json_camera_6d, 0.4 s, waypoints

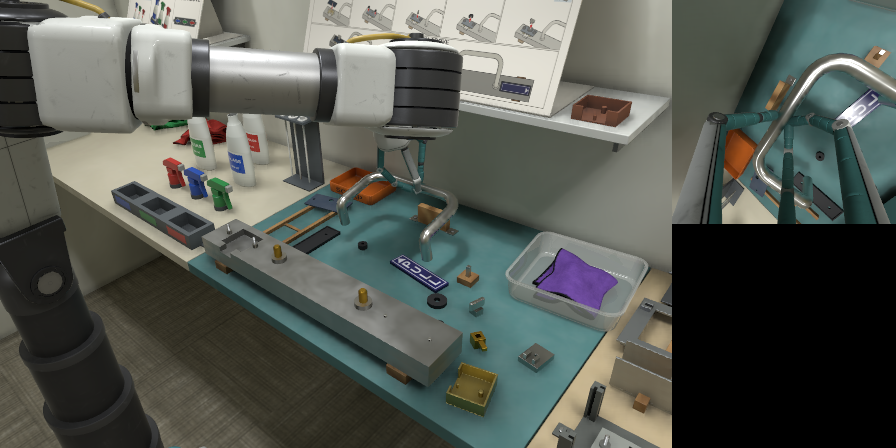R 170 -83 1135, 36 59 72, -59 75 -31, 14, tips 0 -16 196, 3 11 196, -4 11 196. Base. Camera 672, -8 -85 -52
{"arm": {"position": [0.170, -0.083, 1.135], "rotation": [0.723, 0.314, -0.615, -0.589, 0.746, -0.311], "gripper": 0.014, "thumb": [0.000, -0.016, 0.196], "index": [0.003, 0.011, 0.196], "middle": [-0.004, 0.011, 0.196]}, "base": [0.000, 0.000, 0.000]}

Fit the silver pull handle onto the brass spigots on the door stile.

{"arm": {"position": [0.066, -0.050, 1.032], "rotation": [0.723, 0.314, -0.615, -0.630, 0.665, -0.402], "gripper": 0.040, "thumb": [0.000, 0.017, 0.182], "index": [-0.028, -0.016, 0.175], "middle": [0.027, -0.016, 0.175]}, "base": [0.000, 0.000, 0.000]}
